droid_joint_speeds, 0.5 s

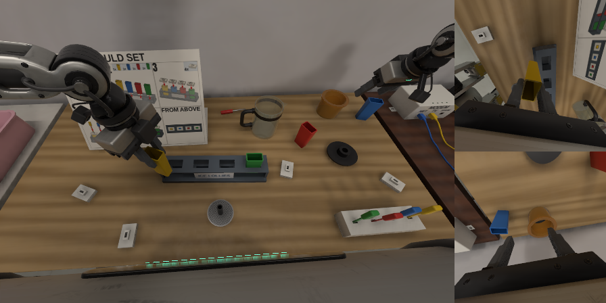R joints 100 66 -120 71 -78 48 -2, 546 -491 162, 41 3 -91, -6 100 1, 70. L joints 104 51 -115 125 -83 66 -46, 336 151 173, -8 -16 -98, 90 -43 0, 28. Torso joints 428. Base. Head -4 57. Camera 110 -4 528, 54 -3 -84, -6 -100 0

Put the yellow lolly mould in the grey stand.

[-0.29, -0.29, 0.00, -0.81, 0.31, -0.23, 0.05, 0.37, -0.02, -0.14, 0.03, -0.23, -0.01, -0.07, 0.58, 0.77, 0.001, 0.000, 0.000, 0.000, 0.00, 0.00]
